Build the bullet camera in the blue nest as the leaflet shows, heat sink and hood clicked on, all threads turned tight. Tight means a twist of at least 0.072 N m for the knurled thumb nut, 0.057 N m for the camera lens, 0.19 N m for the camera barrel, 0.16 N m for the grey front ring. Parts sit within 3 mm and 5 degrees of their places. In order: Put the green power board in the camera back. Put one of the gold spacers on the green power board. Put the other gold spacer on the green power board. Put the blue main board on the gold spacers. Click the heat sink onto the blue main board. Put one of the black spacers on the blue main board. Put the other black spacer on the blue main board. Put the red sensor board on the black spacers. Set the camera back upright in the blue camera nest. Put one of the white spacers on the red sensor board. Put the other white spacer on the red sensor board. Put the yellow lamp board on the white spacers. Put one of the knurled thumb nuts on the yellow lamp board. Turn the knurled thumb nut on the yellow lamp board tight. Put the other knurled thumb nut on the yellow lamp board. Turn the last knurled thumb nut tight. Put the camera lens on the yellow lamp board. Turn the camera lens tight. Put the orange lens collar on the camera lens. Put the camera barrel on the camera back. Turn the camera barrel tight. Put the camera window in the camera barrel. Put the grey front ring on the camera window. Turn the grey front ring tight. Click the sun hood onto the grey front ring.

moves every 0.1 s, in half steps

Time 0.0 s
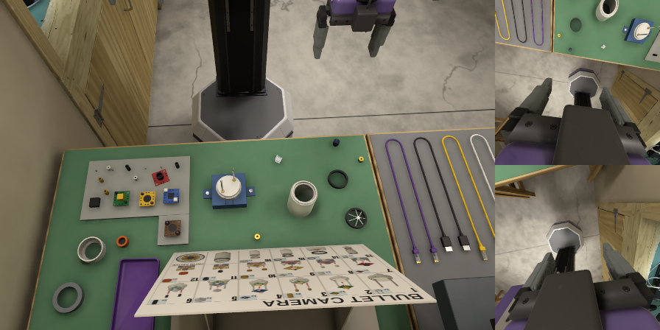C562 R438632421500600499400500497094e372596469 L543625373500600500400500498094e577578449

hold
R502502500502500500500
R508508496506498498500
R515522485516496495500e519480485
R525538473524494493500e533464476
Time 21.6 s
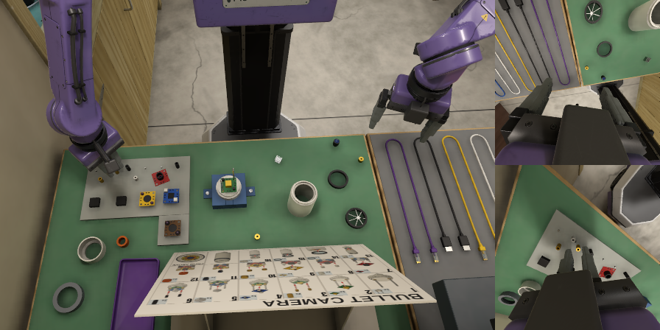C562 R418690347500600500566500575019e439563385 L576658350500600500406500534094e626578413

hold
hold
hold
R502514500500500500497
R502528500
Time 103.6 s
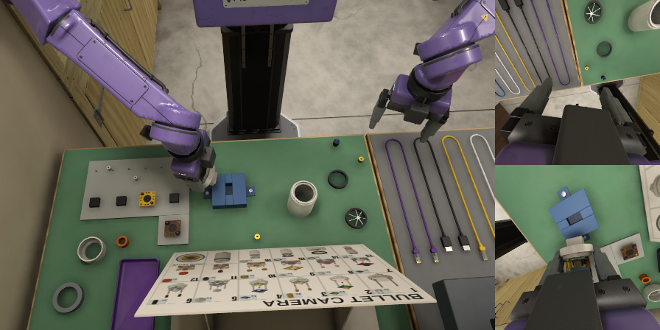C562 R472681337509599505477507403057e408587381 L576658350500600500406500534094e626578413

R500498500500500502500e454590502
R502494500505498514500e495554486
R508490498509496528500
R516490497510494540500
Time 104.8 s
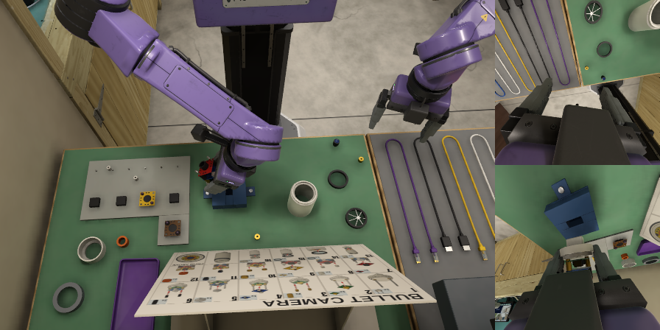C562 R479679335453588512483505402057e441592367 L576658350500600500406500534094e626577413

R522500495503494548500
R520504495501494548500
R520506495500494546500e610542506
R518512495500496540500
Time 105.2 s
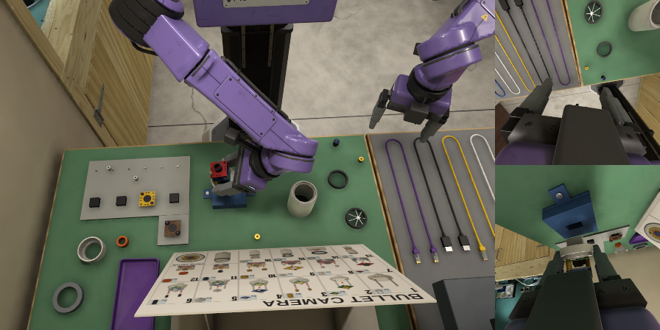C562 R482680334431572512485502401057e461596368 L576658350500600500406500534094e626577413

R514518497500496530500
R510514497
R504508500500498508500
hold
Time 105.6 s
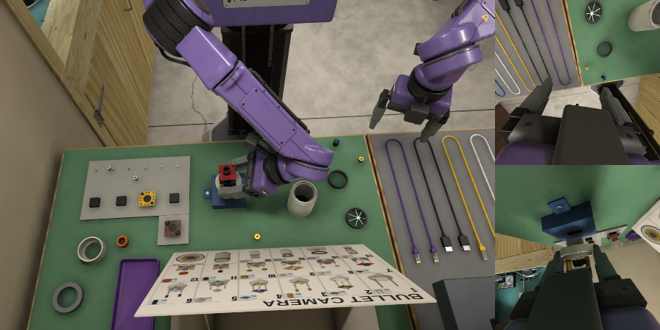C562 R484682334422562511486500401057e470602369 L576658350500600500406500534094e626578413

hold
hold
hold
R500502498
R498504498498498500500
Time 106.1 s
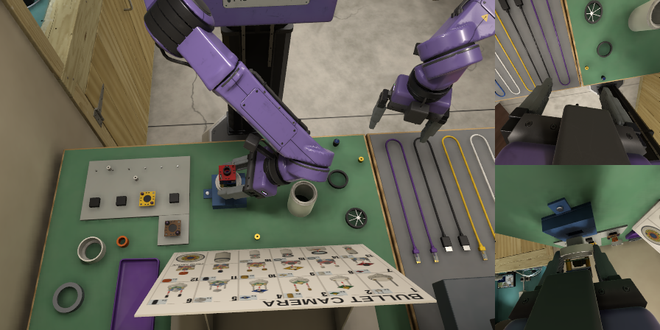C562 R484683334422562511486500401057e470602369 L576658350500600500406500534094e626578413

R498506498
R498508500
R500508500
R500508500
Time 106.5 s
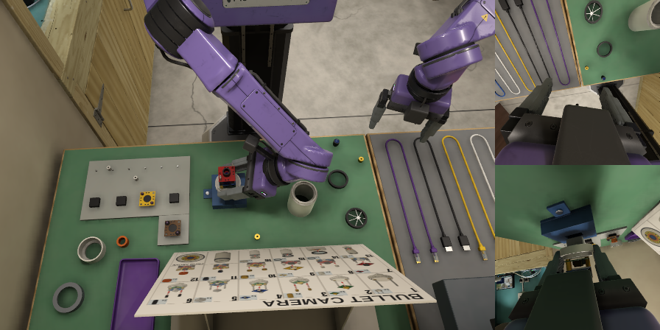C562 R484684334422562510487499401057e470603369 L576658350500600500406500534094e626578413

R500508500
R500508500
R500508500
R500510500
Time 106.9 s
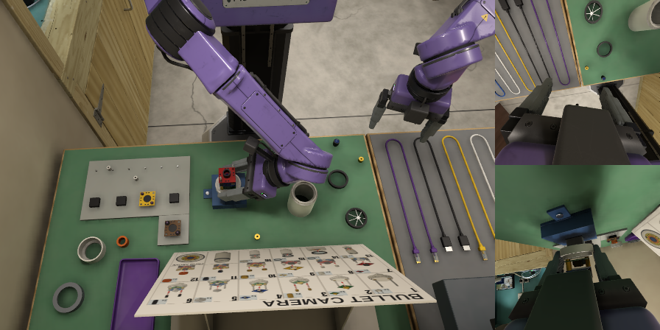C562 R484685334422562510487499401057e470604369 L576658350500600500406500534094e626578413

R500500500
hold
hold
hold
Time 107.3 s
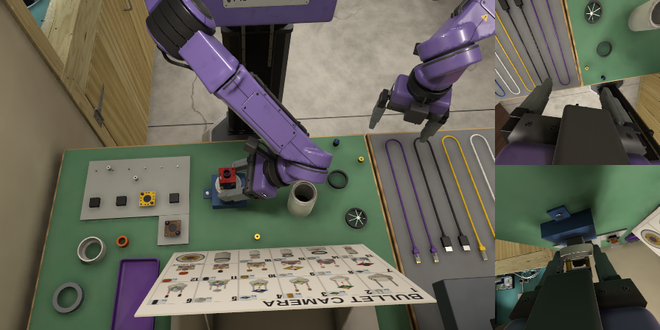C562 R484685333422562510487499401057e470604369 L576658350500600500406500534094e626578413

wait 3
R500498502
hold
R498498502
hold
R498500502
R500502502
R500504500
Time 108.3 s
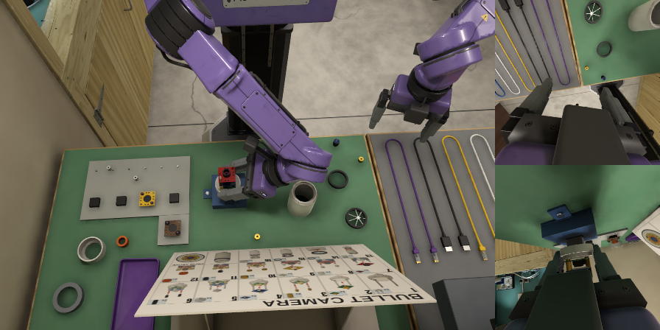C562 R483685334422562510487499401057e470603369 L576658350500600500406500534094e626578413

R500508500
R500510500
R500500500
hold
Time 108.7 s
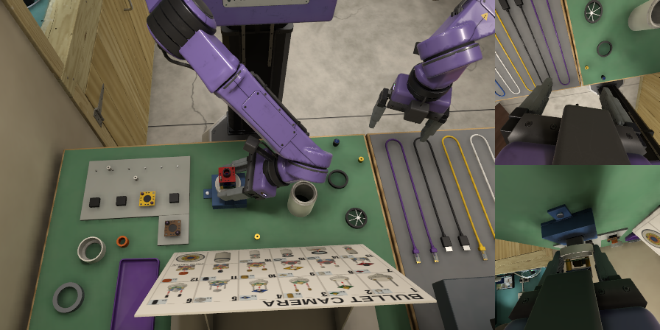C562 R484685334422561510487499401057e471604369 L576658351500600500406500534094e626578413

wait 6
R500502500
hold
hold
hold
R500504500500500500500
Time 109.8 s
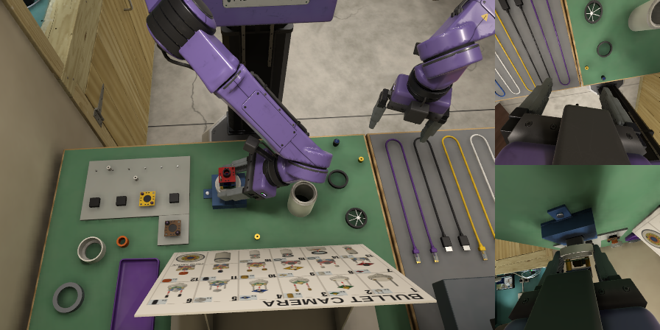C562 R484685334422561510487499401057e471603369 L576658350500600500406500534094e626578413

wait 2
R498502500
hold
R498504502
hold
R500502502
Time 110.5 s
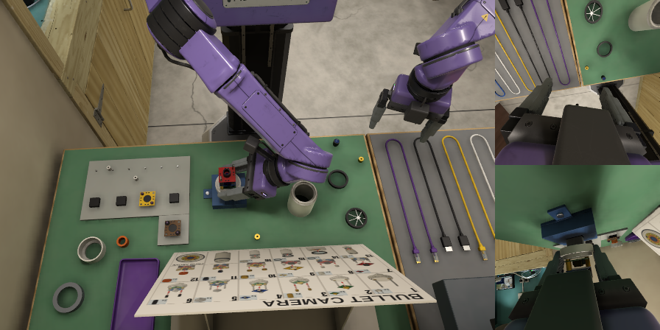C562 R484685334422561510487499401057e471603369 L576658350500600500406500534094e626578413

R502502502
R502504500
R500504500
R500502498
hold
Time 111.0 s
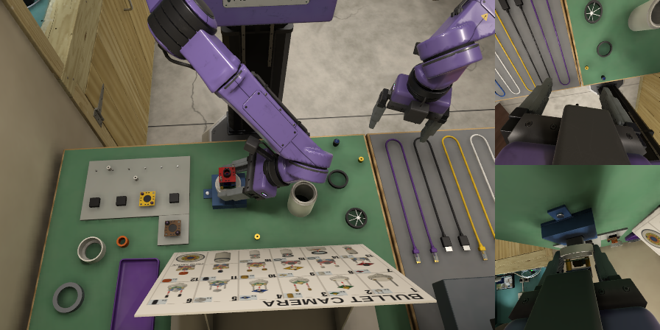C562 R484685334421561510487499401057e471604369 L576658350500600500406500534094e626578413

R500504498
R498504496
R498500500
hold
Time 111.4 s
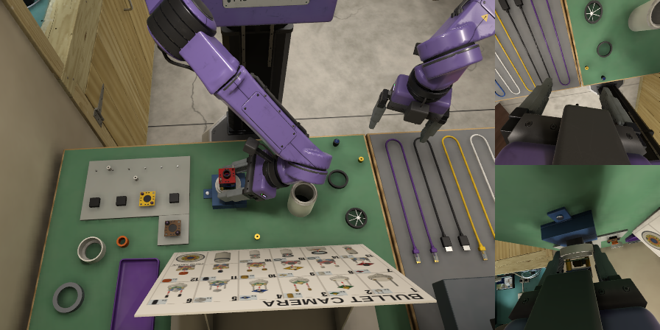C562 R484686334422562510487499401057e471604369 L576658350500600500406500534094e626578413

R500500500
R500504500
R500506500
hold
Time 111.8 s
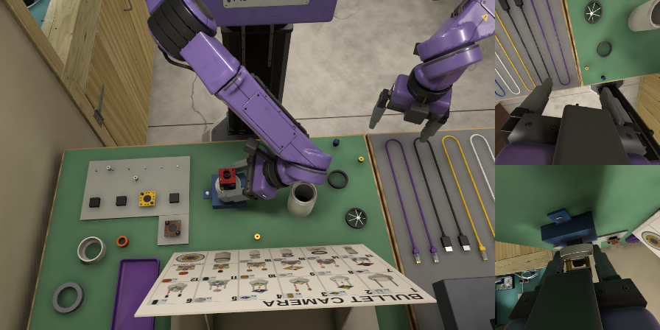C562 R484686334422562510487499401057e471604369 L576658350500600500406500534094e626578413

R500504500
R500504500
R500506500
hold
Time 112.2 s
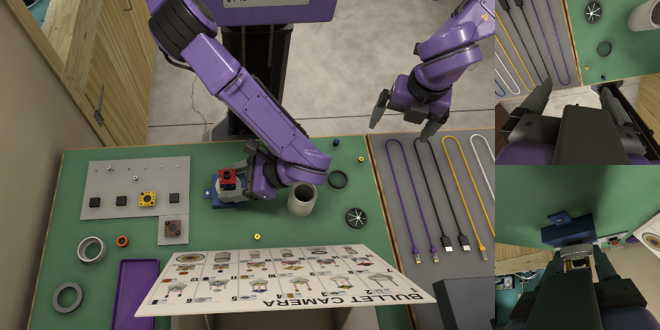C562 R484687334422562510487499401057e471605369 L576658350500600500406500534094e626578413

R500504500500502498500
R500504500
R500504500
R500506500500500500500
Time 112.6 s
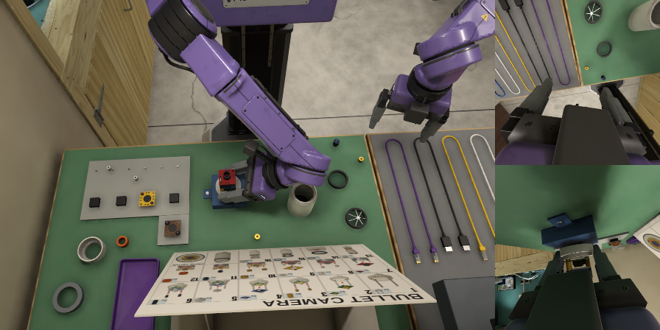C562 R484688334422562511486499401057e471605369 L576658350500600500406500534094e626578413

hold
R500504502
R500504502
R500504502
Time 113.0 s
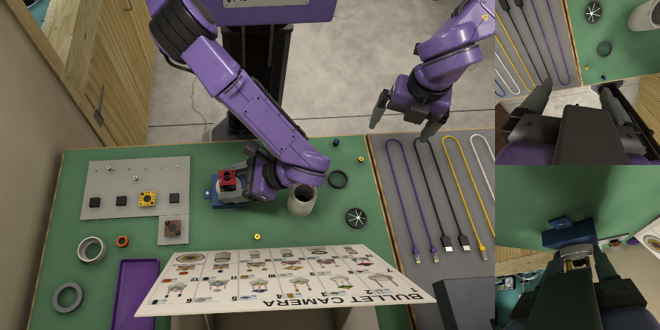C562 R484688334422562510486499401057e471606369 L576658350500600500406500534094e626578413

R500504500
R500504500
R500504500
R500504500
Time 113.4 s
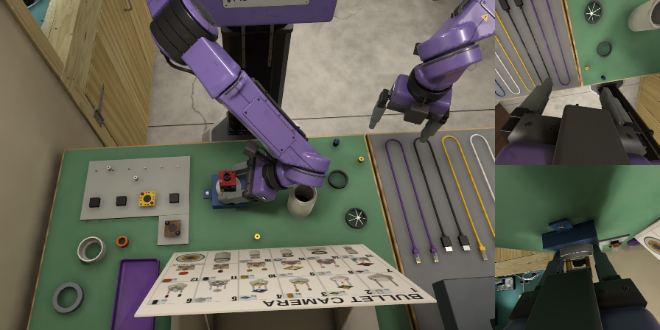C562 R484689334422562510486500401057e471606369 L576658350500600500406500534094e626578413

R500504500
R500506500
hold
R500508500500500500500
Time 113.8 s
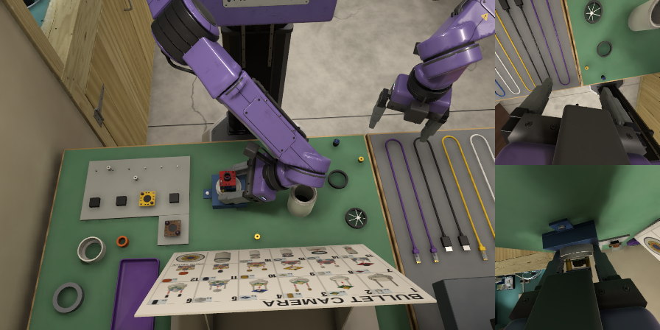C562 R484689334422562511487500401057e472607369 L576658350500600500406500534094e626578413

R500506500502500500500
R498504500
R498504500504500500500
hold
R500500498500500500500
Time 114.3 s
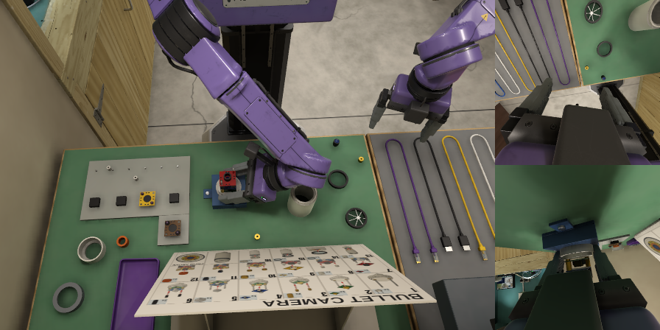C562 R484689334422561511487501401057e472607369 L576658350500600500406500534094e626578413

hold
hold
hold
hold
R500500500500500500515
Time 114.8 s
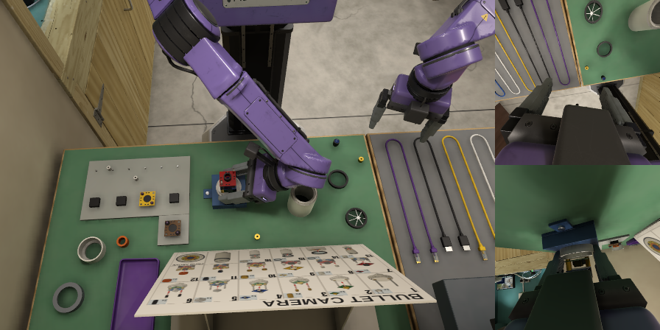C562 R484689334422561511487500401057e472607369 L576658350500600500406500534094e626578413

hold
hold
hold
R502498500
R508484500
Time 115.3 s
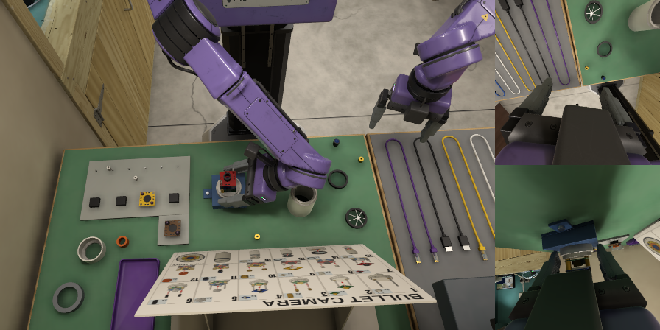C562 R484689334422561511487500401072e472607369 L576658350500600500406500534094e626578413

R516470499500500498500
R520454499498502494500
R516444501497506486500
R504432504494514470500e442424495
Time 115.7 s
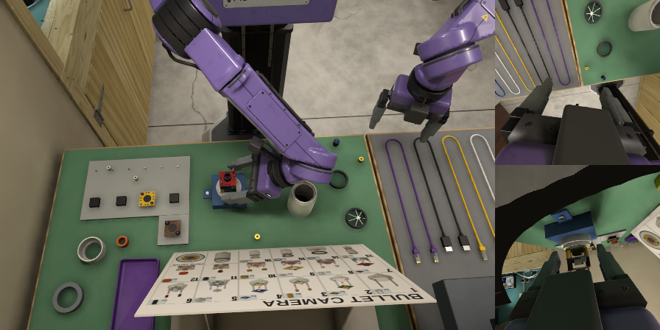C562 R486683333423563511486500401072e472602369 L576658350500600500406500534094e626578413

R492422506490524454500e398404495
R481428511481538445500e366400501
R473444513471552441500e350412510
R467464514465566440500
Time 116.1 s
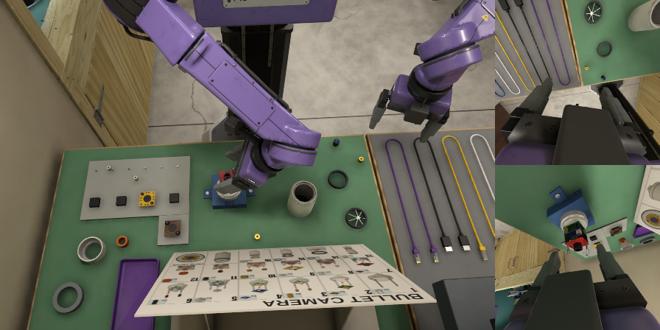C562 R484672335445582515468497405072e454587369 L576658350500600500406500534094e626578413

R463478514459578440500
R461486512457584438500
R460488510459582442500e333470561
R466490508465568450500
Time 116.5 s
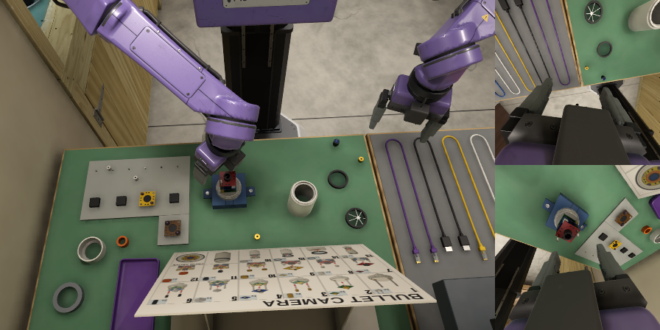C562 R478669337482598510429494429072e427578376 L576658350500600500406500534094e626578413

R476492505474550463500
R486494503485530477500
hold
hold
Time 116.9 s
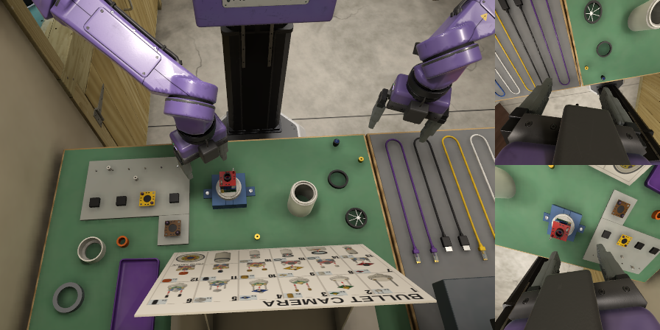C562 R475668337500600500415500447072e414577383 L576658350500600500406500534094e626578413

hold
hold
hold
hold
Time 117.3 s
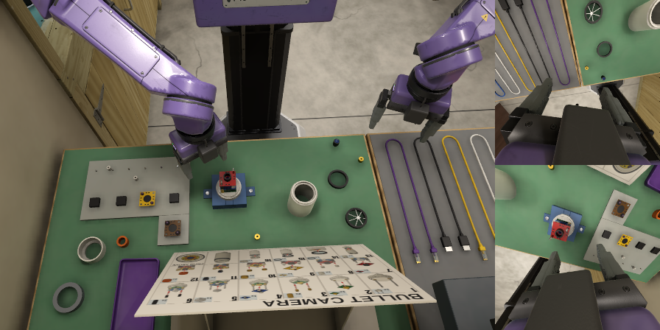C562 R475668337501600500415500448072e414577383 L576658350500600500406500534094e626578413

R500474500
R500446500
R500428500
R500430502e495478520
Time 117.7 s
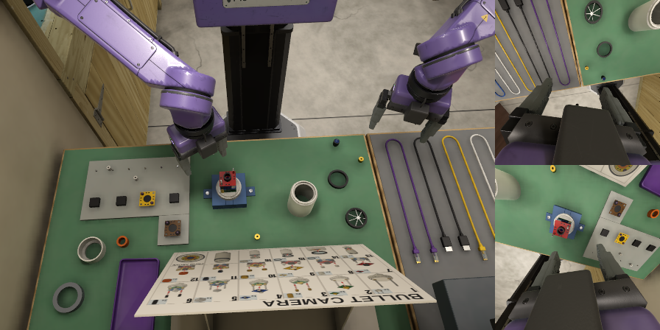C562 R475662337501600500415500448072e413575385 L576658350500600500406500534094e626577413

R502452502
R502474500
hold
hold
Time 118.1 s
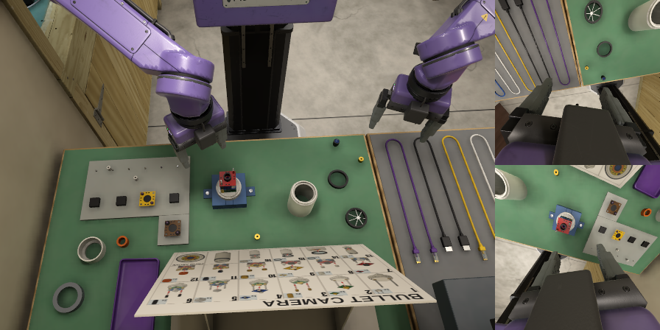C562 R475656337501600500415500448072e413573387 L576658350500600500406500534094e626578413

hold
hold
R498502502500502500500
R494510504502508500500
R487524513508518500500e508490504
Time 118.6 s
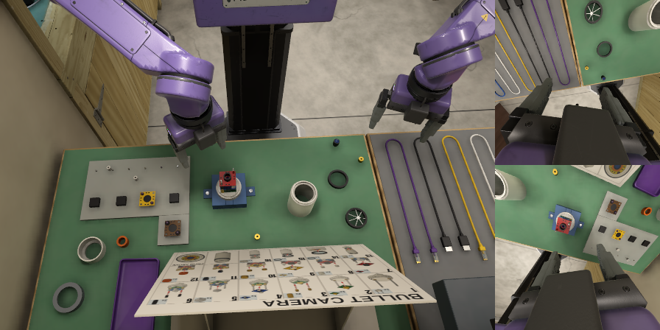C562 R474656338500600500414501450072e413573387 L576658350500600500406500534094e626578413

R475542521512532501500e516480505
R461558528516548501500e524470509
R442570531516564503500e527464513
R421572528514580503500e529460519
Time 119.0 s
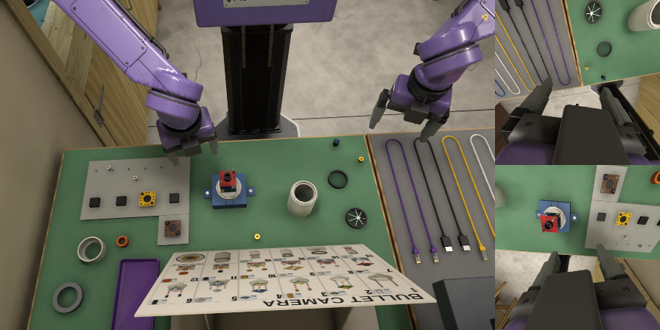C562 R469664341501600508405503470072e416569388 L576658350500600500406500534094e626578413

R399568523508592506500e531456524
R383556516502600508500e532454528
R370542507496604508500e532454530
R366526501491600511500e530458530
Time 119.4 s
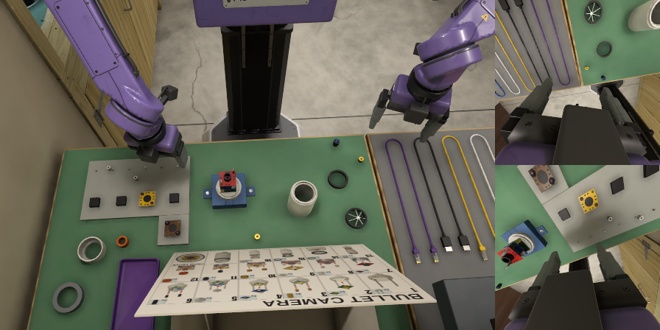C562 R450675344503599510404500529072e420562392 L576658350500600500406500534094e626578413

R372512495487590511500e528462531
R388502494485574511500e523470527
R416498494486554507500e517478519
R450496499492532504500
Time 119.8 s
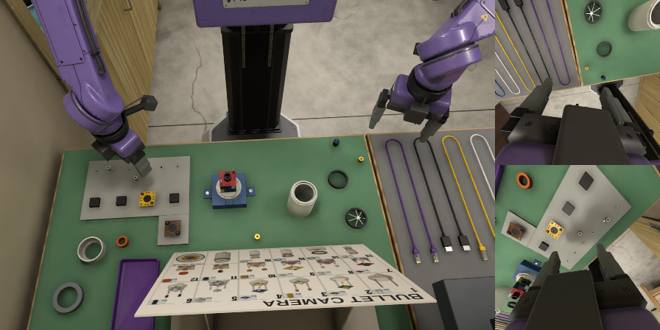C562 R432676343501600501424500565072e424557396 L576658350500600500406500534094e626578413

R476498499
hold
hold
hold
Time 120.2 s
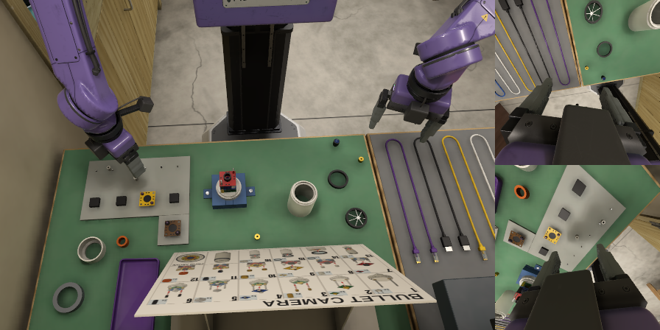C562 R430676343500600500426500568072e425556397 L576658350500600500406500534094e626578413

hold
R500518502500500500460
R500536500500500500460
R500560500500500500466
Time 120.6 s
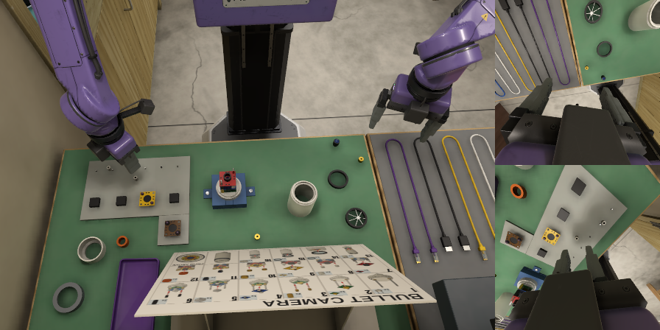C562 R430679344500600500426500568023e425557395 L576658350500600500406500534094e626578413

R500570498
R500568500
R500556502498498500500
R500534502
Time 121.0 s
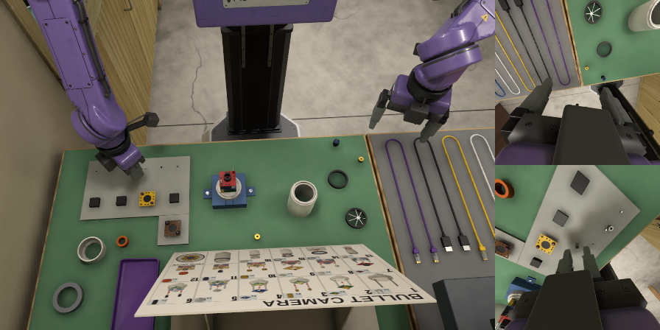C562 R430690343500600500426500567023e426563388 L576658350500600500406500534094e626578413

hold
R500504500
hold
hold
R500514498
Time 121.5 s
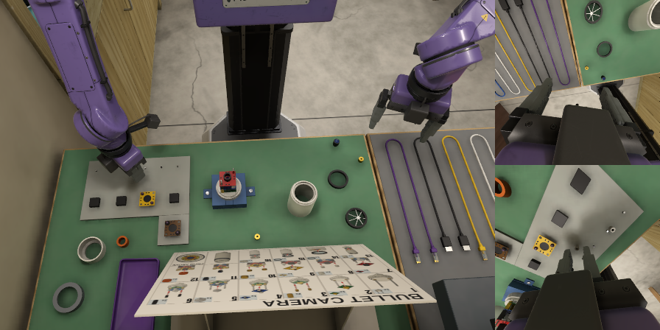C562 R430691343500600500426500567023e426564387 L576658350500600500406500534094e626578413

R500526498
R500530500
R500524500
hold
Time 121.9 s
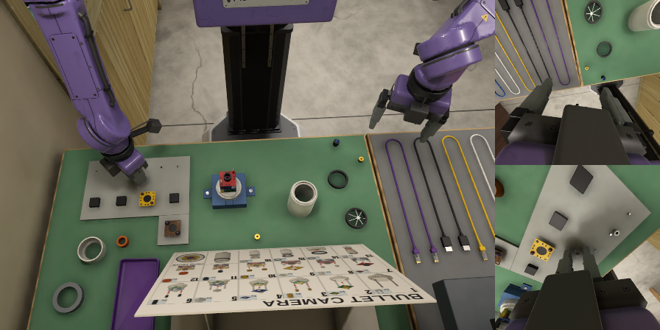C562 R430695343500600500426500567023e426567385 L576658350500600500406500534094e626578413

hold
hold
R500500500500500502484
hold
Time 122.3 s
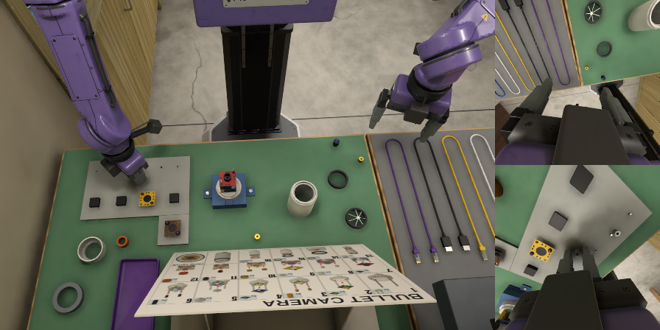C562 R430695343500600500426500567008e426567384 L576658350500600500406500534094e626578413

hold
hold
hold
R500500502500500500497
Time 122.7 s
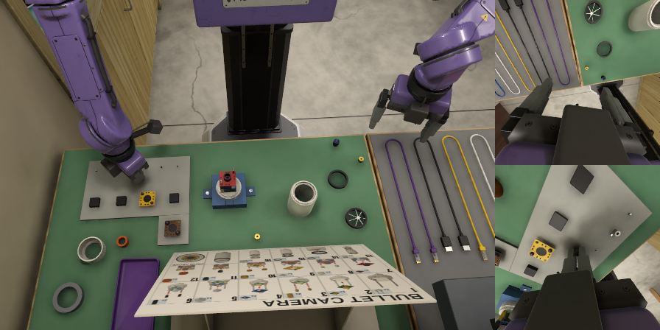C562 R430695343499600500426500567008e427567384 L576658350500600500406500534094e626578413

hold
hold
R500500500
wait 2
R500492500
R502480500
R510464499
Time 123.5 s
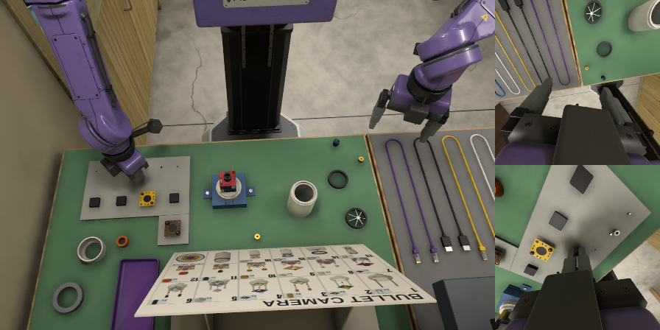C562 R430694343499600500426500567008e427566385 L576658350500600500406500534094e626578413

R524452499
R554448495e523470523
R586450492
R618450488
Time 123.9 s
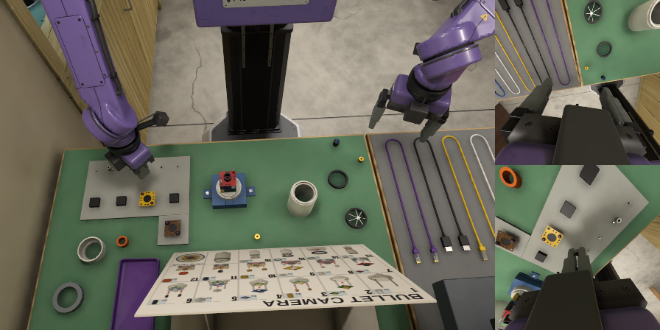C562 R435688343499600500426500567008e430562388 L576658350500600500406500534094e626578413

R637448487
R649446484
R653446486
R653446486
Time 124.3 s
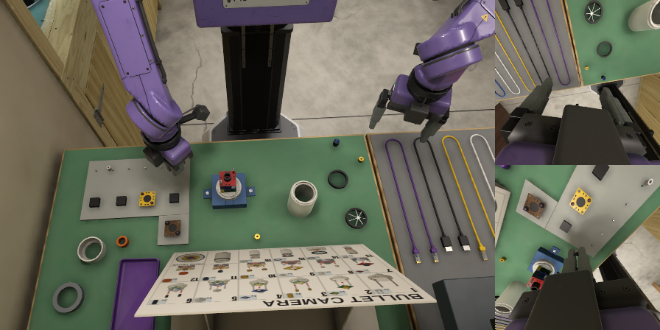C562 R460678340499600500426499567008e444558390 L576658350500600500406500534094e626578413

R651448486e573492510
R637454487
R620462488
R588480491
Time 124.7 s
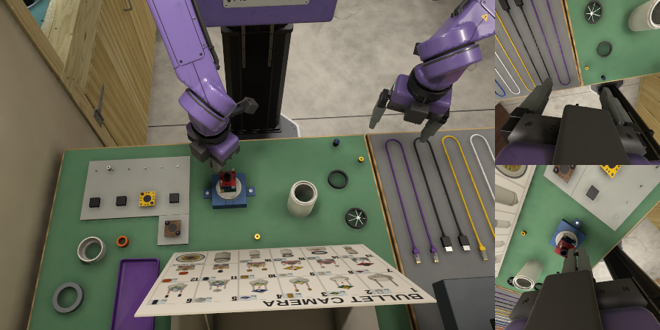C562 R483670338499600500426499567008e456557391 L576658350500600500406500534094e626578413

R558494495
hold
R512504499
hold
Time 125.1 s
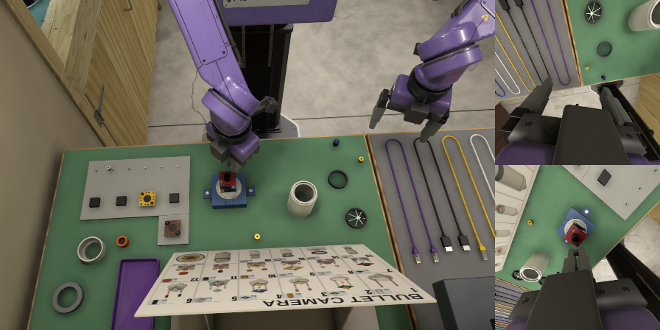C562 R490670337499600500426499567008e460558391 L576658350500600500406500534094e626578413

hold
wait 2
R498502500
R498506500
R498508502
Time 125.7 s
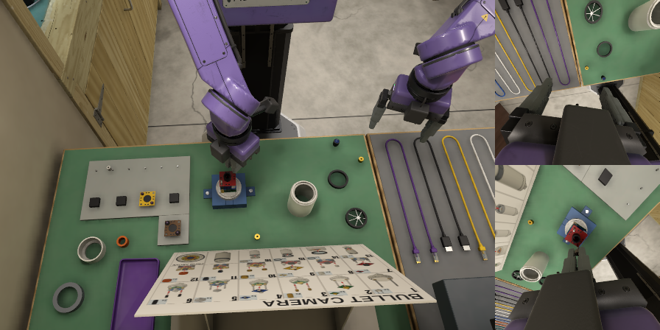C562 R490670337499600500426500567008e460558391 L576658350500600500406500534094e626578413

R498510500
R500508500
hold
R502504500
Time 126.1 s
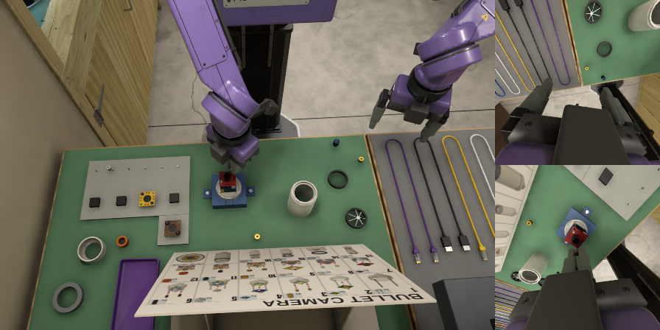C562 R490671337499600500426500567008e460559390 L576658350500600500406500534094e626578413

hold
R500502502
hold
R498502502
R498502500
